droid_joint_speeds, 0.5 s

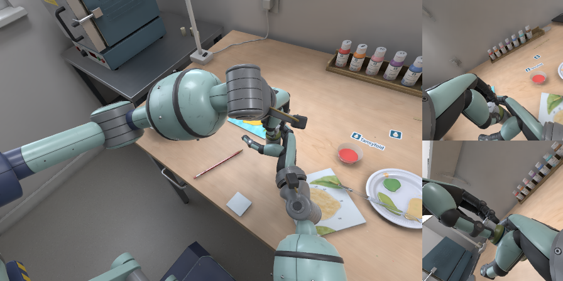R joints 25 17 -35 88 91 -20 27, 603 39 892, 4 100 1, 100 -4 0, 62, tips 15 9 124, 21 86 126, 4 86 125, -12 87 122. L joints 65 7 -60 91 24 -106 70, 599 -15 933, 1 0 -100, -98 -22 -1, 16, tips 15 -30 124, 25 -59 125, 7 -64 125, -11 -43 56. Torso joints 358. Camera 296 -185 1354, 36 51 -78, 65 -74 -18

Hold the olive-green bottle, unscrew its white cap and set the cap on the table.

[0.00, -0.01, 0.00, 0.00, 0.01, 0.00, -0.01, 0.34, 0.000, 0.000, 0.000, 0.000, 0.000, 0.000, 0.000, 0.000, 0.000, 0.000, 0.000, 0.000, 0.00, 0.00, 0.00, 0.00, 0.00, 0.00, 0.00, 0.99, 0.000, 0.000, 0.000, 0.000, 0.000, 0.000, 0.000, 0.000, 0.000, 0.000, 0.000, 0.000, 0.000]
